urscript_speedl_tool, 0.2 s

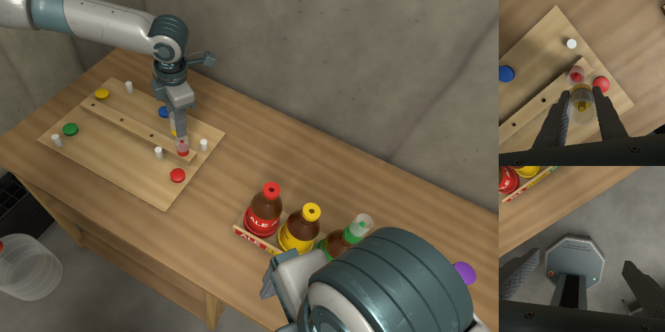R 100 461 41, 0 100 0, 37 0 -93, 128. L -114 682 558, 0 100 0, 51 0 -86, 34. Base. Camera 848, 9 83 55, 99 -10 0

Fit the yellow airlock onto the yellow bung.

speedl(in_tool([0.000, 0.000, 0.000, 0.00, 0.00, 0.00]), a=5) # right
rq_move(0) # right
speedl(in_tool([0.087, 0.205, -0.074, 0.00, 0.00, 0.00]), a=5) # left
rq_move(255) # left
set_base([0.000, 0.000, 0.00])
